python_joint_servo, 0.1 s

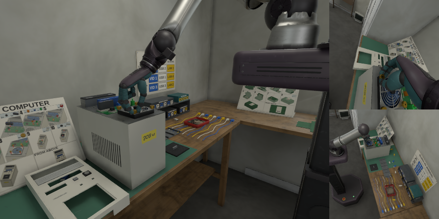R joints 14 54 45 120 37 -10 -93, 410 254 271, 0 0 -100, 44 90 0, 8, tips 13 34 124, 24 57 125, 6 56 125, -10 41 57, -22 41 52. Torso joints 895. Base. Camera -26 614 422, 63 -73 -26, -76 -65 0
arm.servo_j([0.243, 0.951, 0.793, 2.086, 0.645, -0.176, -1.621])
arm.gripper.move(0.008)
arm.move_thumb(0.013, 0.034, 0.124)
arm.move_index(0.024, 0.057, 0.125)
arm.move_middle(0.006, 0.056, 0.125)
arm.move_ring(-0.010, 0.041, 0.057)
arm.move_little(-0.022, 0.041, 0.052)
torso.move(0.895)
base.move(0.000, 0.000, 0.000)

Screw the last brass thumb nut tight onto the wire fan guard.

arm.servo_j([0.171, 1.047, 0.943, 2.182, 0.837, -0.853, -1.176])
arm.gripper.move(0.000)
arm.move_thumb(0.017, 0.047, 0.120)
arm.move_index(0.022, 0.052, 0.123)
arm.move_middle(0.006, 0.053, 0.123)
arm.move_ring(-0.011, 0.042, 0.056)
arm.move_little(-0.021, 0.041, 0.052)
